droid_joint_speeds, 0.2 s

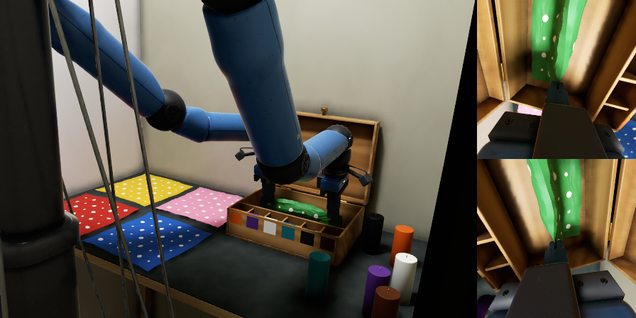R joints 2 28 66 0 -84 -92, 639 -233 85, 17 0 -99, 99 0 17, 2. L joints -25 41 44 -4 -76 -64, 639 -32 85, 17 0 -99, -99 0 -17, 2. Torso joints 760. Base. Camera -409 -519 527, 84 48 -27, 51 -86 4

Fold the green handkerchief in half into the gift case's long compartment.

[0.00, -0.02, -0.13, -0.02, -0.04, 0.00, 1.00, -0.01, 0.03, -0.22, 0.08, 0.03, 0.00, 1.00, 0.000, 0.000, 0.000, 0.00]
